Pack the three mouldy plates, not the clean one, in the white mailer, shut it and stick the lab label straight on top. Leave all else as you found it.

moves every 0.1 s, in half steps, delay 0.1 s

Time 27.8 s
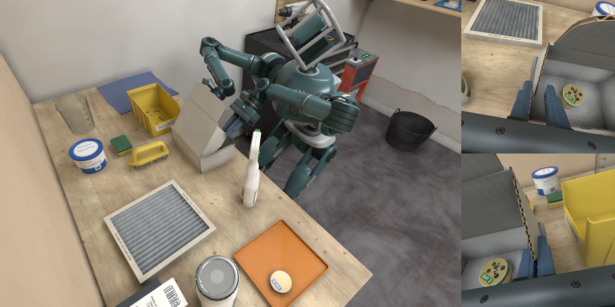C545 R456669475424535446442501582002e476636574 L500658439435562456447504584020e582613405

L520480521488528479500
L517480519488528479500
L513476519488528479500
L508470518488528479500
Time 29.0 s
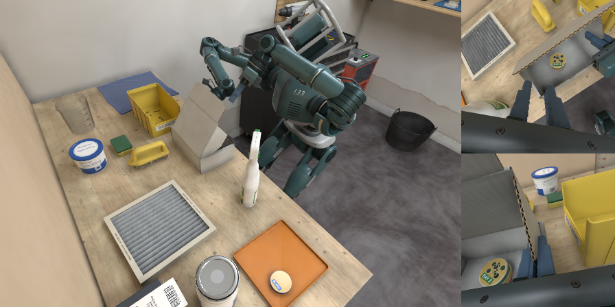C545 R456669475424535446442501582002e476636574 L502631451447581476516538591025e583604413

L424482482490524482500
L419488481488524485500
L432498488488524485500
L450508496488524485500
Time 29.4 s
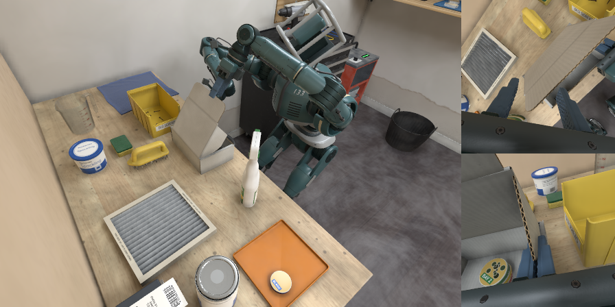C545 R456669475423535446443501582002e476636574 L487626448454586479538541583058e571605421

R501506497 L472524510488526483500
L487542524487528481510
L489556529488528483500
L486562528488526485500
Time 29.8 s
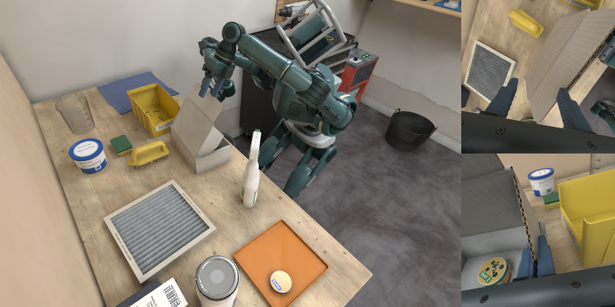C545 R455669476422534448445501584002e476636574 L482628450463591479560540569063e563606428

L482570521490520489500
L481572511494514494500
L484572503
L494566500499502503500e502516476
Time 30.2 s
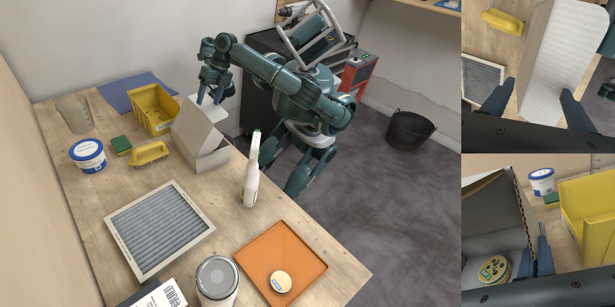C545 R455669476422534448445500583002e476636573 L481640454471593478575536555068e558611429

L492554496
L491540493499500503483
L489522491
L488506489501498502472
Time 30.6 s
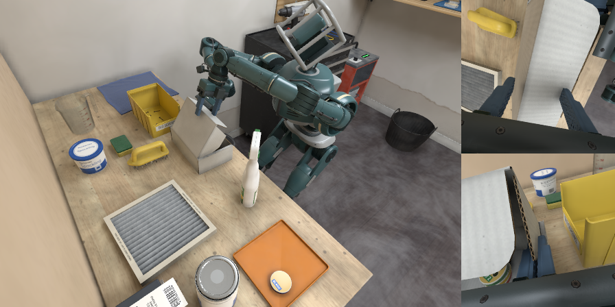C545 R456670475423534447443501582002e475636574 L479651454471593478576537554065e558614426

L489498491
L492498494501500502478
L494498496
L494498496500498500490
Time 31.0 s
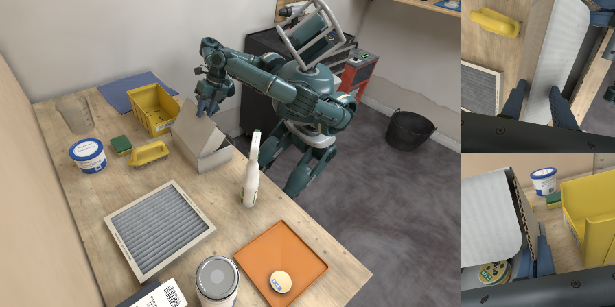C545 R456670475423534447443501582002e476636574 L477651452470593478576537554031e557614426

L494498496500498500490
L494498496
L497500497500500500496
hold
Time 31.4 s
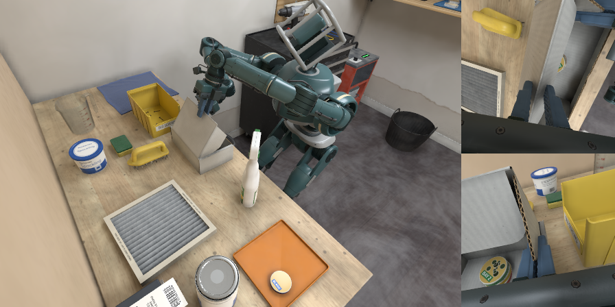C545 R456669475423535446443501582002e476636574 L476650452470593478576537554019e557614427

hold
R502504499501500497514 L499500498501498502493
hold
L500502500500500500494
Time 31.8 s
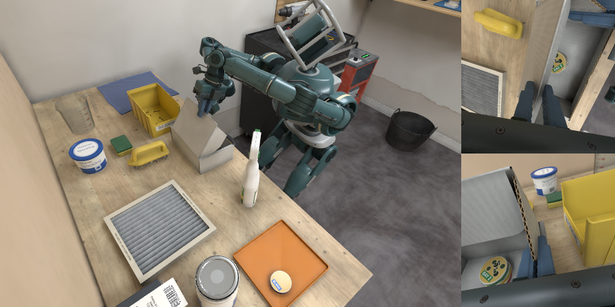C545 R456670475423535446443501582004e476636574 L476650451470593478575537554013e557614426

L500502500500500500494
R511494509 L501502502502500499505
R515492512
hold
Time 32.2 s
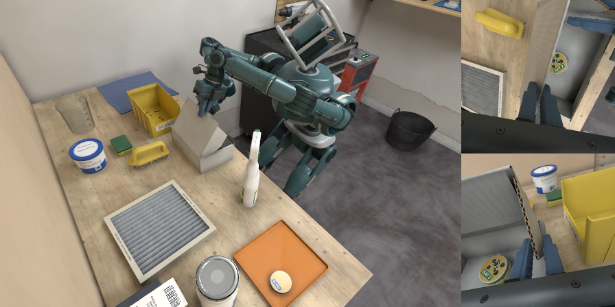C545 R457670476424536446443501582016e476636574 L476650451469593478575538554007e557614426

hold
L500500500500500500500
hold
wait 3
R526488519 L498502501
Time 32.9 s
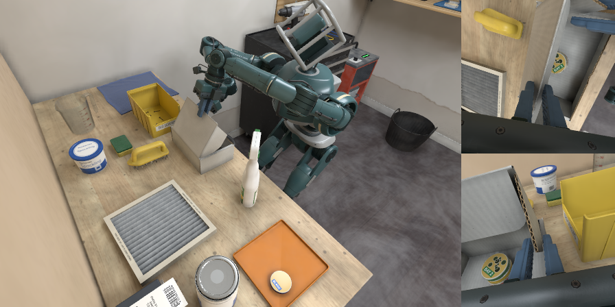C545 R458669477424536446443501582016e476636575 L476650451470593478575537554014e557614426

R545476537499500498512 L498504501
R522462552490504491500 L503508503497500503500
R486456558481510481500 L509514507496500506503
R461452558478512478500e533506584 L515522512494500508500
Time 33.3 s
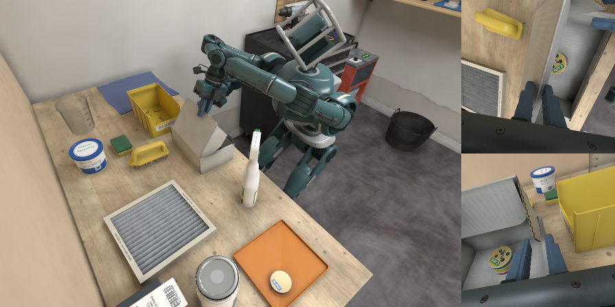C545 R464664483424537446444505583026e478635582 L476650452469592478575539554014e557614426

R445448555478514478500 L523530511494498506500
R435452544477514476500 L525538512496500506500
R430458529477514476500 L524540515495500504505
R424462512475514477500 L522542514493500505500
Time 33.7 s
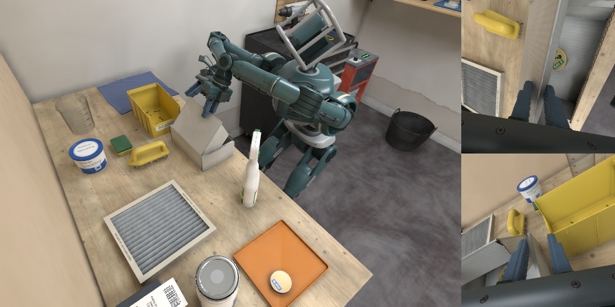C545 R453653495426540446455529584028e484637598 L481655455462589474572546552018e560614423

R420468496476512479500 L519542512494500506500
R421478474478512478500 L516542509495500504500
R424486457478512478500e479482452 L515540507499500498535
R430492444476512479500 L522532514508500487500
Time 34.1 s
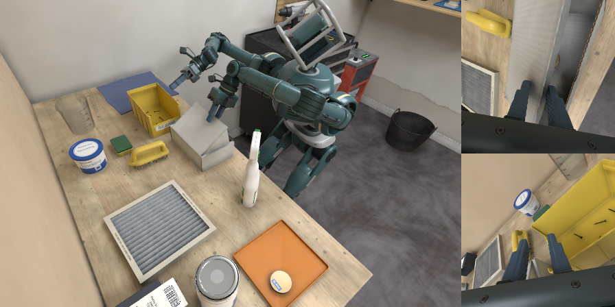C545 R436646495428543446470551581028e484638597 L485663458458586470570551550025e561614421

R434496438475514477500 L527524518517500477540
R438500432477514476500 L526518519522500471500
R443502429478512478500 L522516516519500470500
R445506428478512478500e482494424 L514526510512500481500
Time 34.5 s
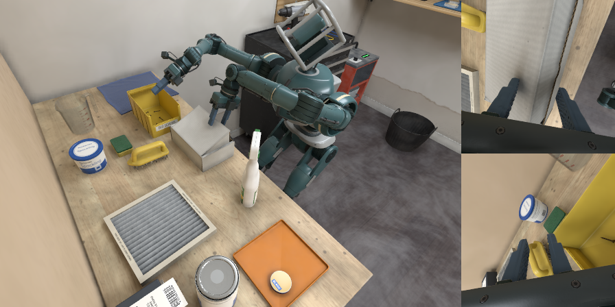C545 R421645482430546445488569572028e478635582 L490668462471593480576536555061e560617420

R445508428476512479500 L508538506
R449508425476512479500 L505546502
R452508430478512480500 L503546501
R472506455487506488500 L502530499
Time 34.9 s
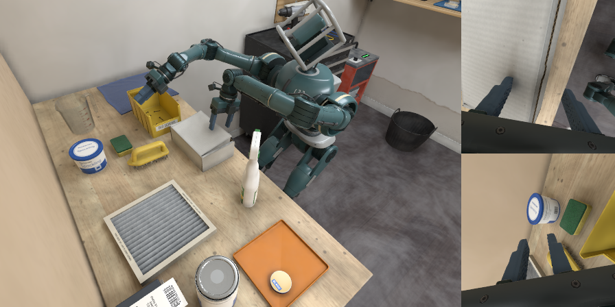C545 R408647467433547443507581558028e474636565 L492675463478596485578526556073e558621419

R492504484496502495500 L500508500
L500474500
L497444497500500500486
L473434482499500503500
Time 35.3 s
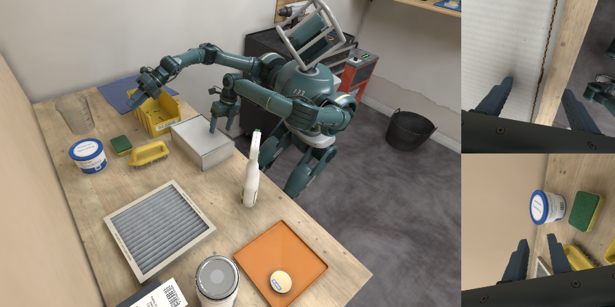C545 R405647461434548442514584553028e474637557 L493676463479597485578526556074e558622418

L448440467497500503500
L432450456497500503500
L424458450496500506500
R500500500 L423462448496500506500
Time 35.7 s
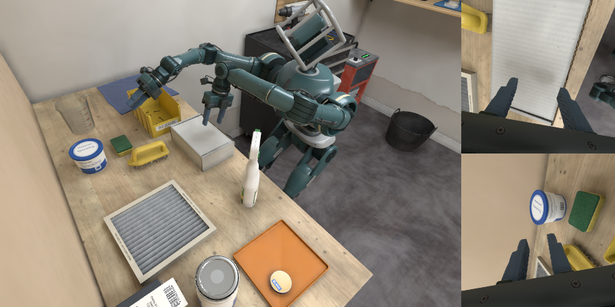C545 R405647461434548442513584553028e474637557 L483663457477596484578528556060e556619422

L424462450496500506500
L426464452496500506500
L429468455496500506500
L452480470
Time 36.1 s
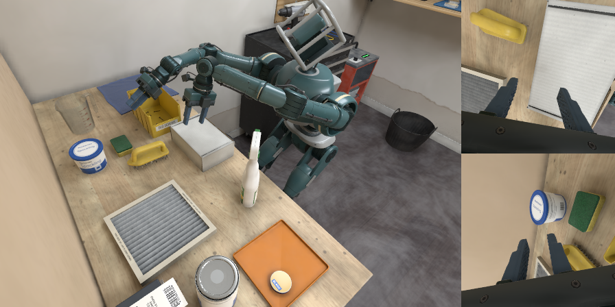C545 R405647461434548442513583553028e474637558 L466655446474595481577532555060e549620432

L481492488
hold
hold
hold
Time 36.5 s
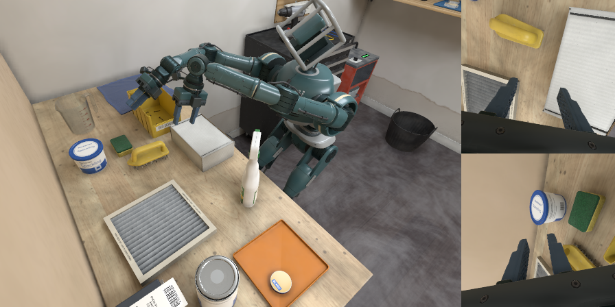C545 R405647461434548442513584553028e474637558 L460652442472594480576534555060e546622439

R500494500e501492502 L500496500e501490502
R500482500e501478502 L500482500e501478502
R500466500e501466502 L501466502e499466503
R500454500e500460500 L500454500e498460505
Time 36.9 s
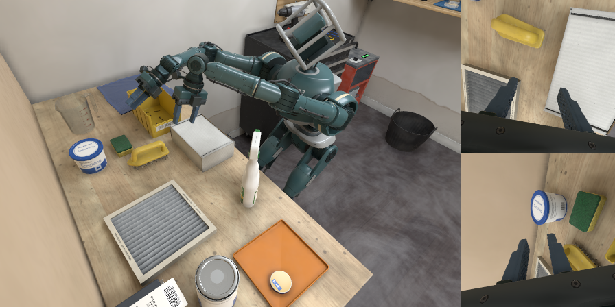C545 R405646461434548442513584553028e474634558 L460650442472594480576534555060e546620439

R500450500e500458500 L500452500e498458507
R500458500e500460500 L500458500e499460503
R500460500e500460500 L500460500e499460503
R500462500e501462502 L500462500e500462500
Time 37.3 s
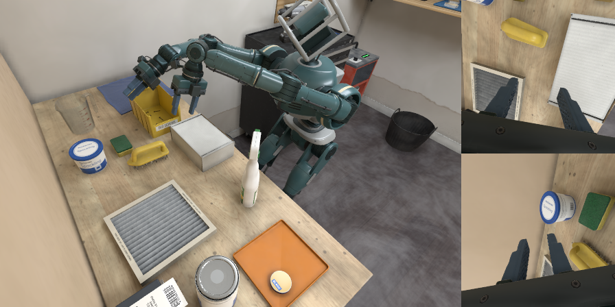C545 R405635461434547442513584553028e474625557 L460640442472594480576534555060e546611440

R500464500e501462502 L498464501e499464498
R500462500e499460503 L500462500e499460498
R500462500e501460502 L500462500e500458500
R500468500e499464503 L500468500e501462496
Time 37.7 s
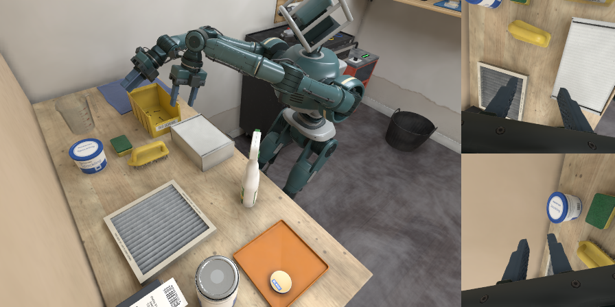C545 R405627461434548442513584553028e474616557 L460631442472594480576534555060e546602440

R500482500e499476503 L500482500e501474491
hold
hold
R500500500
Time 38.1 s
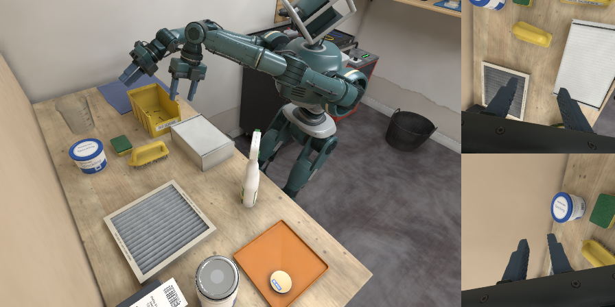C545 R405622461434548442513583553028e474611558 L460627442472594480576534555060e546596439

hold
hold
B502502504
B508507515
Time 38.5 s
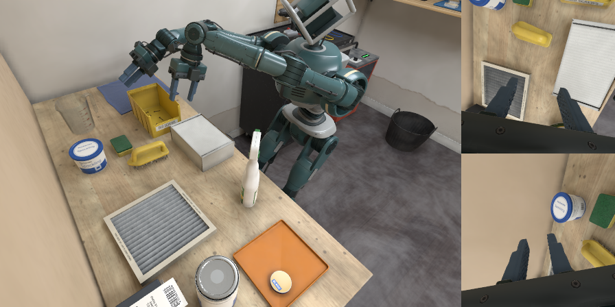C545 R405622461434548442513584553028e474611558 L460627442472594480576534555060e546596439

B516514529
B523521542
B529527554
B533532562
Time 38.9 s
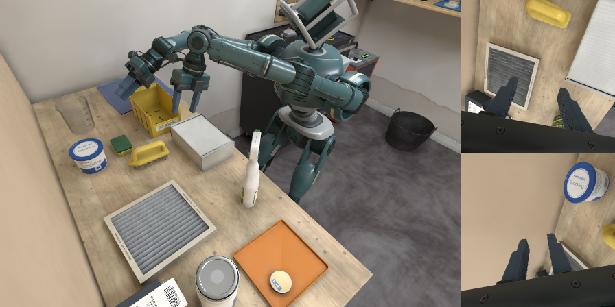C545 R409622433440548435508584554028e469611540 L465627419474594477570534562060e550596428

B535535568
B536536571
B536535570
B535533566
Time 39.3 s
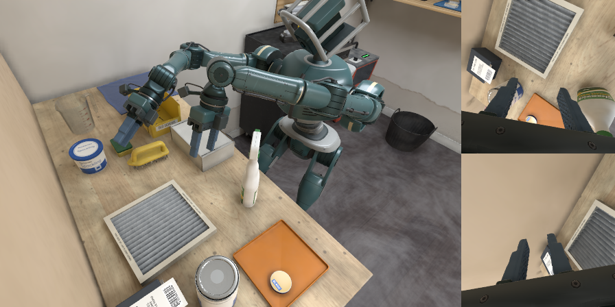C545 R427623374455548425496583555028e463611494 L485627373479594473556534576060e566596400

B532530560
B527525551
B520519540
B513513526
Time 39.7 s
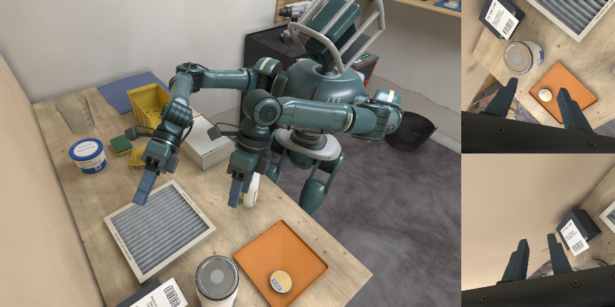C545 R451623330469548418487583554028e466611451 L508627339484594470542534584060e584596379

B506506512
hold
hold
hold
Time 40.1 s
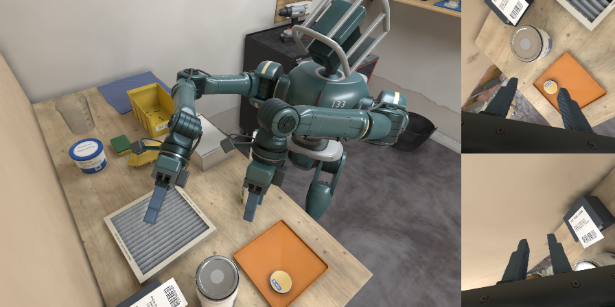C545 R456622323471548417485583553028e468611440 L513627334485594469539534586060e590596374

hold
hold
hold
hold
R513540500500498500500
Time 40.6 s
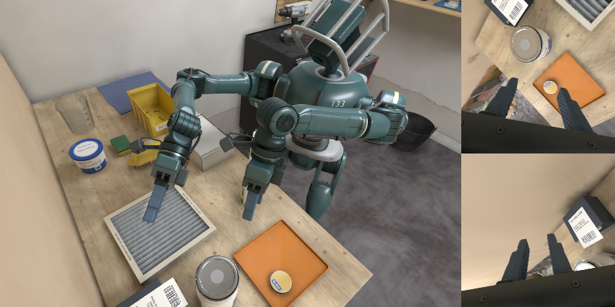C545 R456622323471548417485584553028e468611441 L513627334486594469539534586060e589596374

R525580498500494500500
R528598497500494500500
R528596495500494500500
R530594494500494500500e496538495
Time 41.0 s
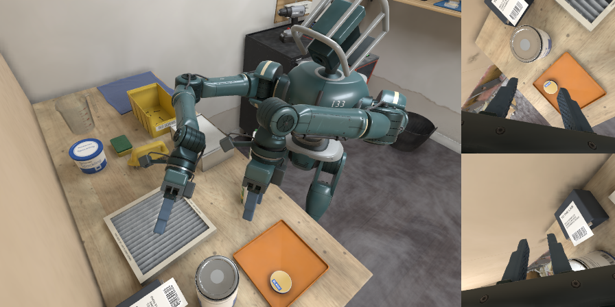C545 R460636322474548416483583552028e466617442 L513627334486594469539534586060e589596374

R530594494500494500500e498540494
R527592486500492500500e504542486
R518582479499494498500e509540482
R512550485499496498500e507526485
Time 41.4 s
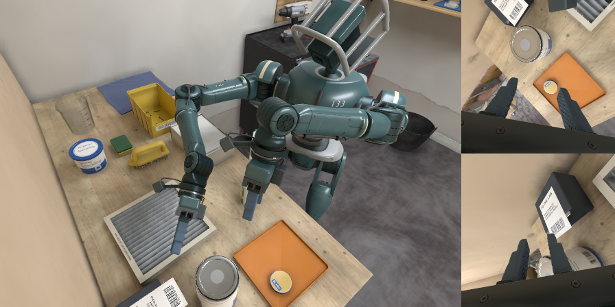C545 R466657320478547415480583552028e466626440 L513627334486594469539534585060e589596374

R505516496e502508495
hold
hold
R499508496494502487505
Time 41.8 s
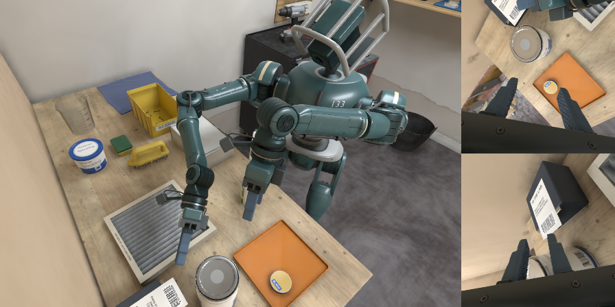C545 R468663318480547414480584551028e467630438 L513627334486594469539534586060e589597374

R498516494485504476500
R496520495483504470500
R499518496483504468500
R501516496481504469500
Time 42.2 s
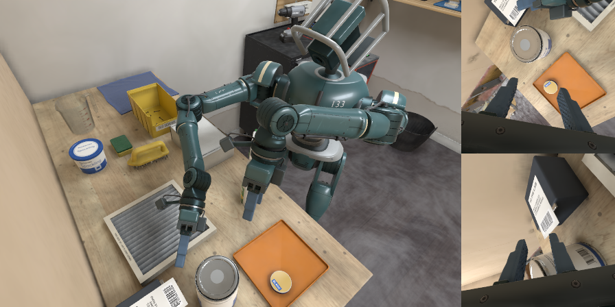C545 R467666317485543411494590544033e466635439 L513627334486594469539534586060e589597374

R500518494481502469500
R499518492481502470500
R497516492484504472500
R499514485485504476500e516548497
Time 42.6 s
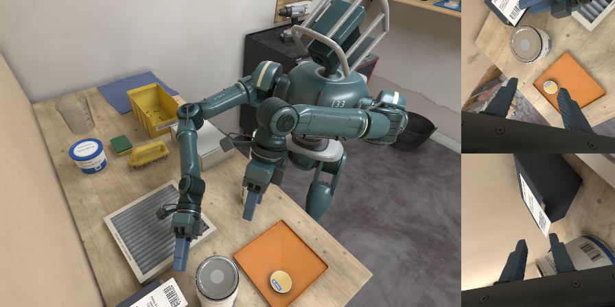C545 R467670316491532406516594530033e466646442 L513627334486594469539534586060e589597374

R498514475489502481500e523540486
R498514463494500489500
R497510454
R498502469
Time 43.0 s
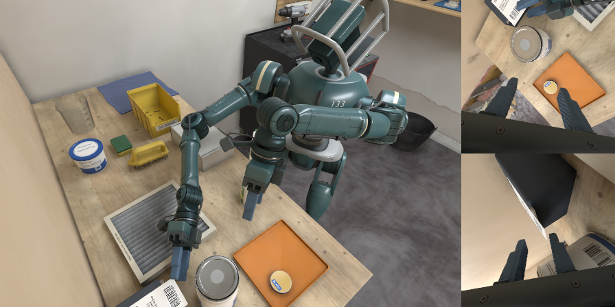C545 R467674311494525403530593522033e471653438 L513627334486594469539534586060e589596374

R499500490
hold
R500500500500502500467
R500500500
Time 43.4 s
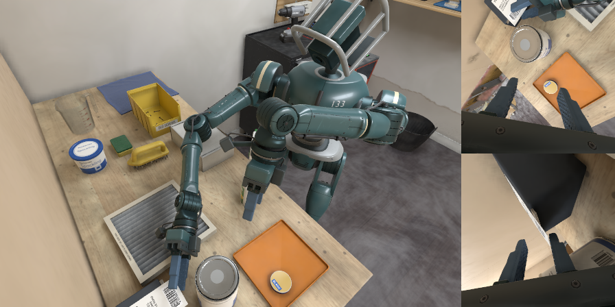C545 R466674307494525403530593522033e473651434 L513627334486594469539534586060e589596374

hold
hold
hold
hold
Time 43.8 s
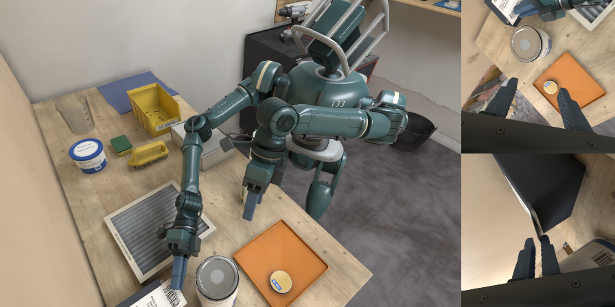C545 R466674307493525403530593522006e473652434 L513627334486594469539534586060e589596374

hold
hold
R495452498499500503500
R492408496497498503500e483440500
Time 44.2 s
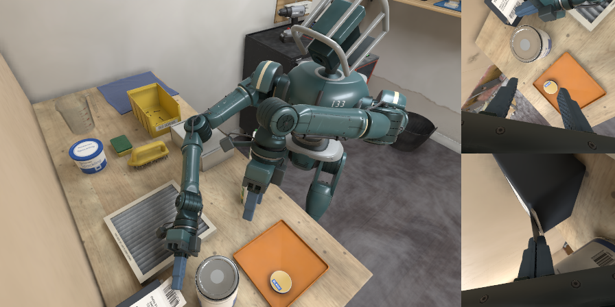C545 R466674307493525403530593522000e473652434 L513627334486594469539534586060e589596374

R501400508497498503500e477438508
R508414523499500503500e476462523
R514426535e474476534
R519428542
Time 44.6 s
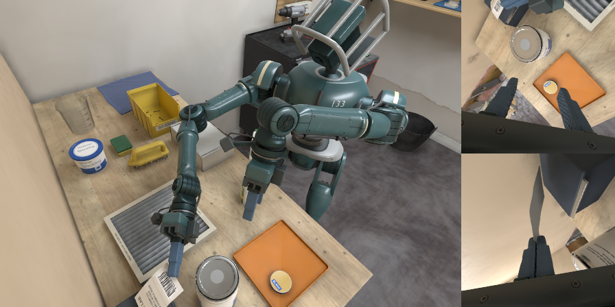C545 R466655309493523403528594520000e469642436 L513627334486594469539534586060e589596374

R522430545
R521436543501500502500
R514462527
R505488509
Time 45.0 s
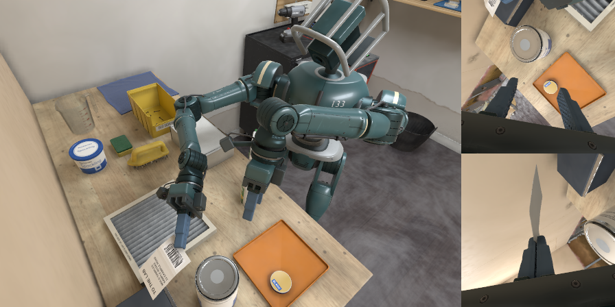C545 R471639318493523403528594520000e464637444 L513627334486594469539534586060e589596374

hold
hold
B499499499
B496496492
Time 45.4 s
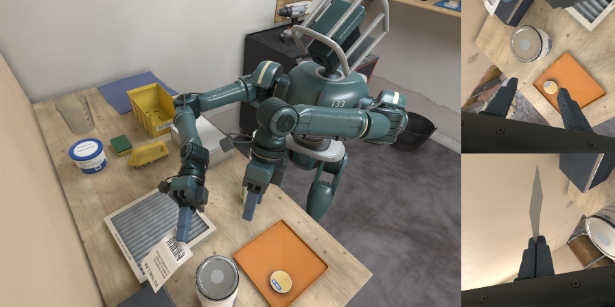C545 R472638319493523403528594521000e463637445 L513627334486594469539534586060e589596374

B489491480
R497500503 B481485466
B473478453
B467474442
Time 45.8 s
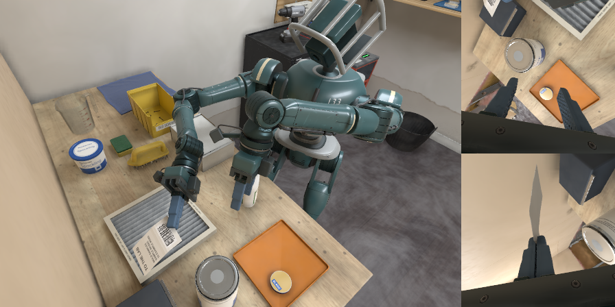C545 R462638331487524404529594519000e461637457 L505627343484594470544534583060e583596380

B463471434
B460470430
B459469429
B460470431
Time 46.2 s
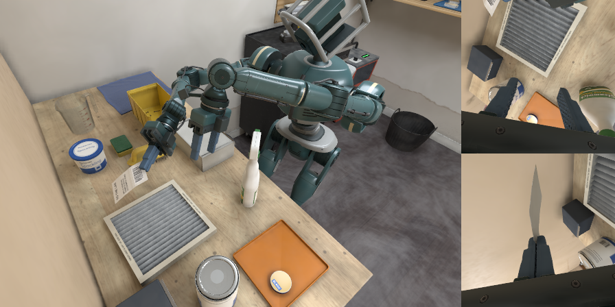C545 R436638379469523408532594513000e459637502 L480627382478594474559534573060e564596402

B464472436
B468475443
B474480453
B481485466
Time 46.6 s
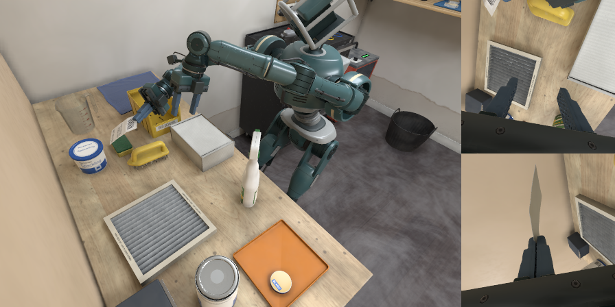C545 R419638432451523416534594506000e467637548 L463627427474594478572534560060e549596429

B490491480
hold
R498502494500500500500
hold
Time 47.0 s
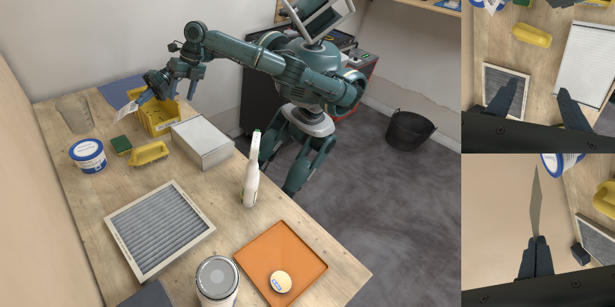C545 R416638451445523419534594504000e471637563 L459627443472594480576534555060e545596439

hold
hold
hold
hold
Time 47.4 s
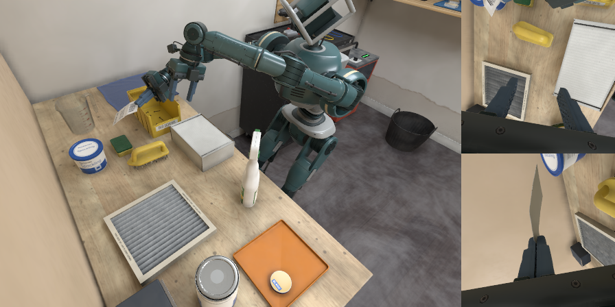C545 R416638450446523419534594504000e471637563 L459627442472594480576534555060e545596439

R539510510500490500500
R579520521500480500500
R591526525500476500500e509506563
R593526523500474500500
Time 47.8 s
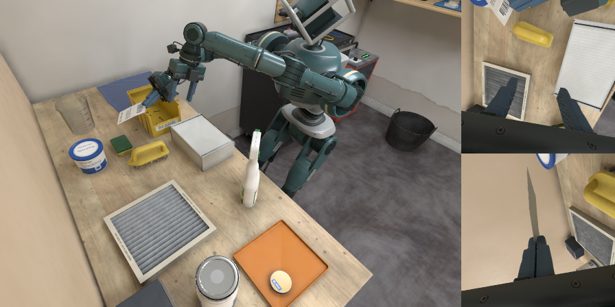C545 R424640452452523416534594506000e472639568 L459627442472594480576534555060e545596439

R596528520500474500500
R596530520500476500500 L500504500
R595528522500476500500e513500542 L501524504
R593526523500474500500 L502546506500498500500
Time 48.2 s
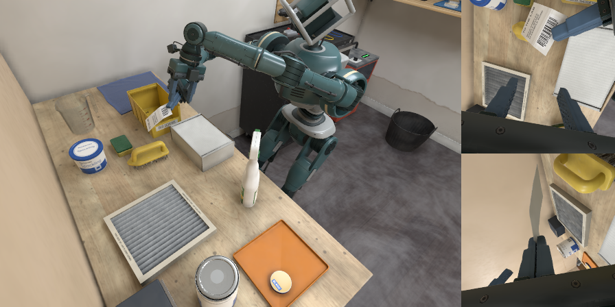C545 R445646456468523408532594512000e474641579 L459627442472594480576534555060e545597439

R593526523502474499500 L503556508500496500500
R592528521502474499500 L503558509
R592528515500476500500e508496518 L503558509500498500500
R584528505500478500500e504500511 L503556508500496500500
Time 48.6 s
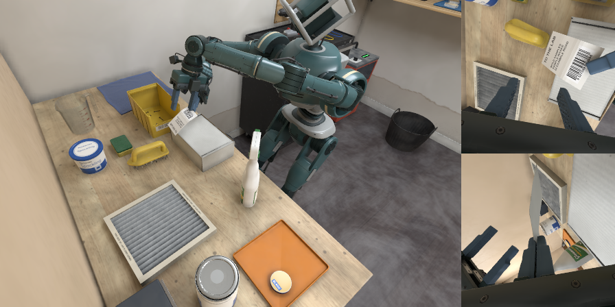C545 R465651461486523404529594518000e477640588 L460639444472594480575534556060e546600433

R553518501500484500500 L503556508
L501552508500498500500
R502500499 L502532506
L501510502
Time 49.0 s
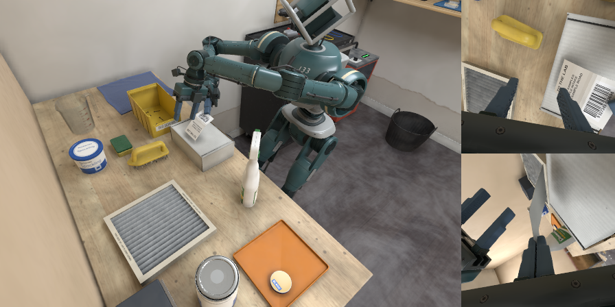C545 R477655462497523403526594521000e478640589 L460651445473594479574534558060e545604430

hold
L500500500
R501504502
R505524507
